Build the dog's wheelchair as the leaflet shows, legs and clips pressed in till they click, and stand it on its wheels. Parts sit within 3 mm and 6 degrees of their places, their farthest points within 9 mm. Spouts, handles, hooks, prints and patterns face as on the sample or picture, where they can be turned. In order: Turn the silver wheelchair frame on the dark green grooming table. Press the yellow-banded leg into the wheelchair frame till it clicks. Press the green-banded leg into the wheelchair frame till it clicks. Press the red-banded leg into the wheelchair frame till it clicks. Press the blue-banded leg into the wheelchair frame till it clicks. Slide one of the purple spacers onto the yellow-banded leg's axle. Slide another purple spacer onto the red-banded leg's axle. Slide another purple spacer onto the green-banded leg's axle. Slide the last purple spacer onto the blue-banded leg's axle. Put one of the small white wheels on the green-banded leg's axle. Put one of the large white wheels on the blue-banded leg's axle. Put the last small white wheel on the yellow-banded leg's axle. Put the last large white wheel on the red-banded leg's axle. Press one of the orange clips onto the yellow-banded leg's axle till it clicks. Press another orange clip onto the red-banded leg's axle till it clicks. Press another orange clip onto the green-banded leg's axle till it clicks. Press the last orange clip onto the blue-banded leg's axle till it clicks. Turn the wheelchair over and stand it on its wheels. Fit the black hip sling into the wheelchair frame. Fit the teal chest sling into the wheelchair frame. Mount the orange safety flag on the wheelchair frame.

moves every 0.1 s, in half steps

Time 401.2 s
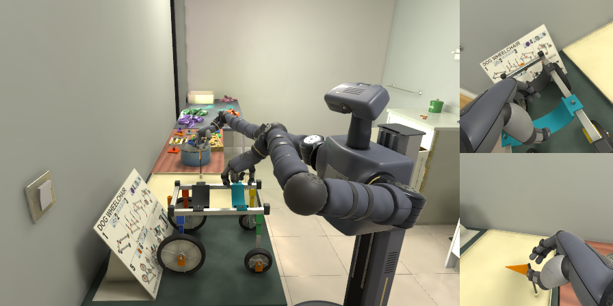C520 R461634633490577437401491505016t515531624i523563626m506563625r490540566l479539560e541610606 L507615484497598518600501507059t515490625i524417625m507417625r490460566l479461559e541579397

R497524479
R497526479
R497524479
R498520482e515526503
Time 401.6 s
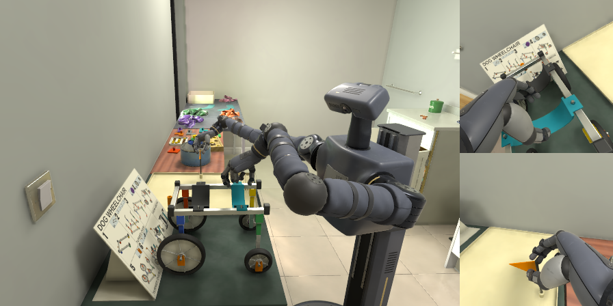C520 R460640629490577437401491505016t515531624i523563626m506563625r490540566l479539560e547618609 L507615484497598518600501507059t515490625i524417625m507417625r490460566l479461559e541579397

R499516484
R500512490t500505500i500494500m500495500
R501504496
Rt500505500i500494500m500495500
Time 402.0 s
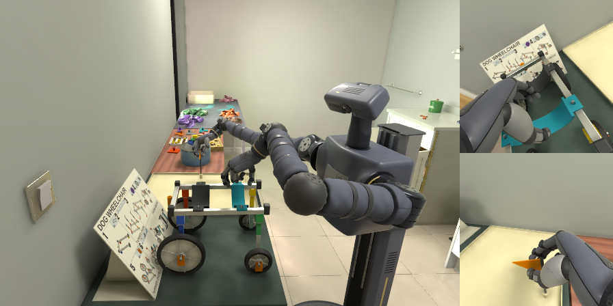C520 R460642627490577437401491505009t515535625i524559626m506559625r490540566l479539560e549621609 L507615484497598518600501507059t515490625i524417625m507417625r490460566l479461559e541579397

Rt500505500i500494500m500495500
R500500500t500505500i500494500m500495500
Rt500505500i500494500m500495500
Rt500503499m500498499
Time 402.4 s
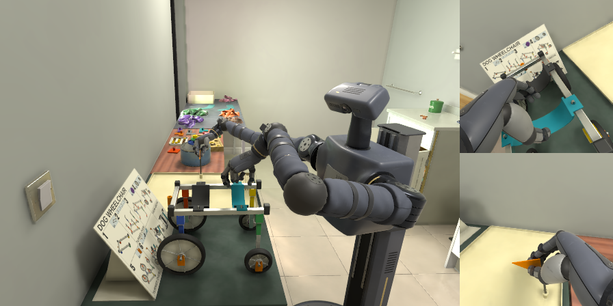C520 R460642627490577437401491505000t515539625i524553626m507554626r490540566l479539560e549621609 L507615484497598518600501507059t515490625i524417625m507417625r490460566l479461559e541579397

Rt502521491i497489495m499491495r500500498l500500498
Rt505537478i495482490m498484489r500500497
Rt507545470i494478487m498481487l501500497
R498498499r500500497
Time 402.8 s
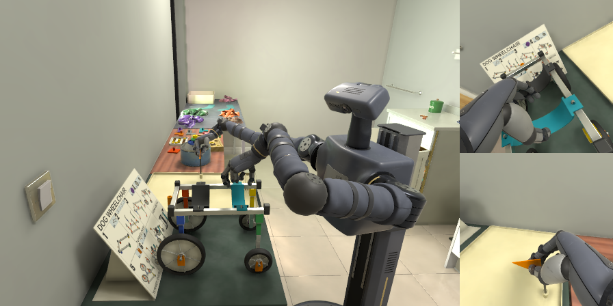C520 R460642627490577437401491505000t515541624i523552626m507552624r490540564l479540558e549621609 L507615484497598518600501507059t515490625i524417625m507417625r490460566l479461559e541579397

R499488497t507543472i494475486m498480487r500500497l501501498
R501476498t507542473r500500497l501500498
R501462498m498479487r500500497l500500498
R502456497
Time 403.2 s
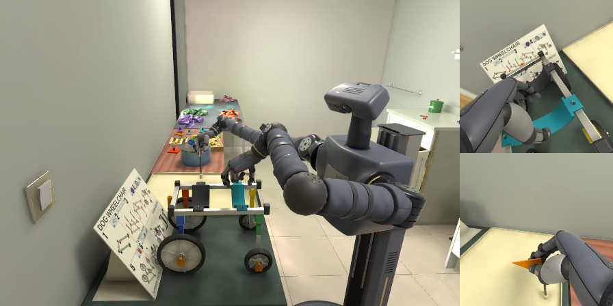C520 R460638626490577437401491505000t515542624i524552626m506552624r490540561l479540555e549619609 L507615484497598518600501507059t515490625i524417625m507417625r490460566l479461559e541579397

R501464496r500501497l500500498
R499476497
R500488500r500501498l500501498
hold
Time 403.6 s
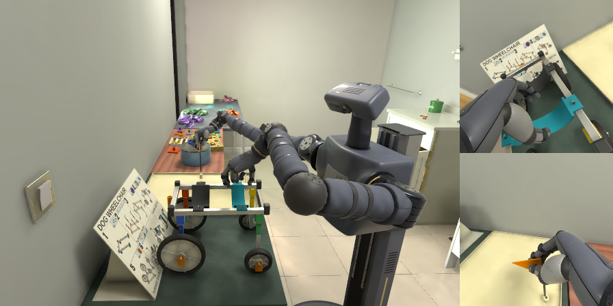C520 R460632626490577437400491505000t515542624i524552626m506552624r490541558l479540553e548617610 L507615484497598518600501507059t515490625i524417625m507417625r490460566l479461559e541579397

Rr499501499l500501498
hold
hold
R500462500r500501499l500501499 L500470500
R500426500 L500442500
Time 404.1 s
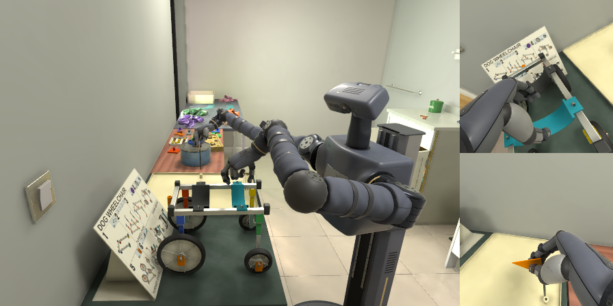C520 R459626626490577437401491505000t515542624i524552626m506552624r490542556l478542551e548615610 L507610484497598518600501507059t515490625i524417625m507417625r490460566l479461559e542578398

R503412499 L501434498
R501412498 L501440498e513464506
R499416497 L500460500e509474504
R498420499 L500484500
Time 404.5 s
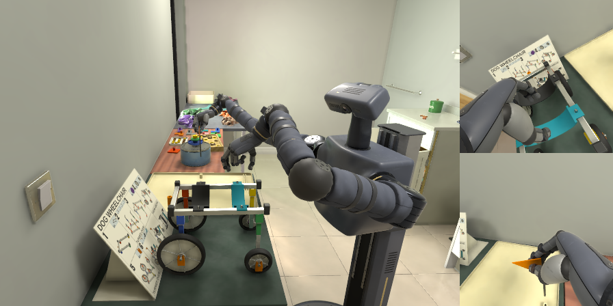C520 R460608626490577437400491505000t515542624i524552626m506552624r490542556l478542550e541606607 L507600484497598518600501507059t515490625i524417625m507417625r490460566l479461559e544571399

R498438499
R501468498
hold
hold
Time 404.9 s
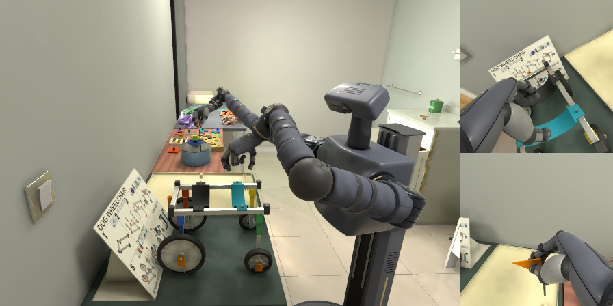C520 R460602626490577437400491505000t515542624i524552626m506552624r490542556l478542550e538599605 L508599484497598518600501507059t515490625i524417625m507417625r490460566l479461559e544571399

hold
B500500498
B500500492
B500500483
